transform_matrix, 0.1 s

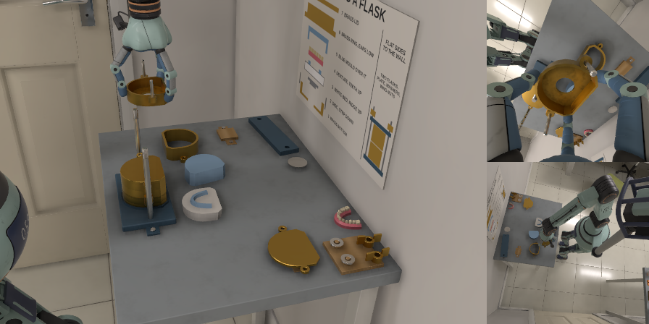R 330 190 183, 0 1 -100, 100 4 0, 92, tips 0 -55 147, 46 27 147, -46 27 147. Base. Camera 245 -788 605, 24 82 -53, 96 -27 3
matrix: -0.037 0.999 0.003 0.330 0.999 0.037 0.008 0.190 0.008 0.003 -1.000 0.183; gripper: 0.092; thumb: 0.000 -0.055 0.147; index: 0.046 0.027 0.147; middle: -0.046 0.027 0.147
base: 0.000 0.000 0.000

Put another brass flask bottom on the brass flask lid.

matrix: -0.027 1.000 0.002 0.348 1.000 0.027 0.002 0.138 0.002 0.002 -1.000 0.193; gripper: 0.077; thumb: 0.000 -0.034 0.145; index: 0.020 0.011 0.142; middle: -0.019 0.011 0.141
